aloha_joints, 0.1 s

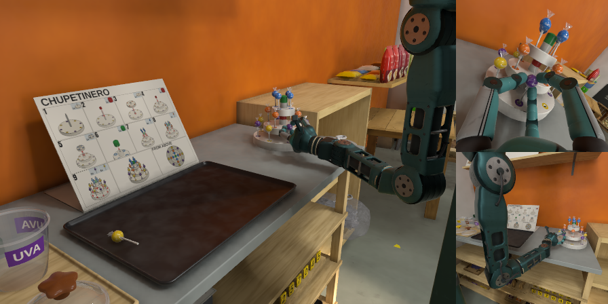R joints 10 -10 106 89 -31 1, 555 -52 904, 94 -33 9, -33 -94 -1, 20, tips 0 -19 153, 15 9 153, -15 9 153. Torso joints 600. Base. Camera -341 796 1237, 79 -51 -33, -55 -84 -1
[0.183, -0.177, 1.844, 1.561, -0.547, 0.012, 0.13, 0.000, -0.019, 0.153, 0.015, 0.009, 0.153, -0.015, 0.009, 0.153, 0.600, 0.000, 0.000, 0.000]

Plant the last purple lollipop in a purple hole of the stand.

[0.183, -0.177, 1.844, 1.561, -0.547, 0.012, 0.15, 0.000, -0.021, 0.153, 0.016, 0.010, 0.153, -0.016, 0.010, 0.153, 0.600, 0.000, 0.000, 0.000]
